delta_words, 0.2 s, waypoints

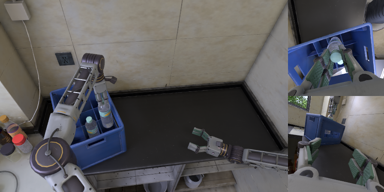R 277 941 534, -92 -1 40, 40 1 92, 88. L -198 738 631, 1 100 0, 43 0 -91, 27. Camera 1088, 1 75 67, 100 -1 0

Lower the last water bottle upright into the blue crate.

R right 0 tipaway 0 L left 1 down 47 tipaway 0 close 26
